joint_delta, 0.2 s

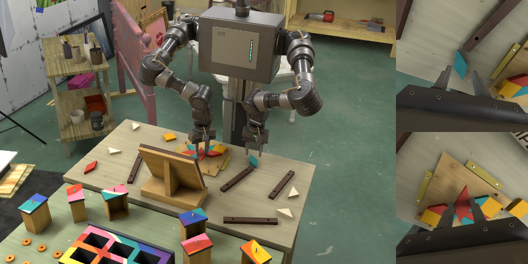R joints 82 2 -110 99 -71 -11 -40, 421 -27 884, -1 0 -100, 73 -69 0, 36. L joints 83 22 -121 131 -67 -27 27, 323 183 879, 0 -1 -100, 20 -98 1, 48. Torso joints 825. Base. Camera 1756 539 1948, -77 -33 -55, -40 91 1

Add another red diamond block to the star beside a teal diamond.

R490494498480508498493496 L480508494481507485474500 B500500500
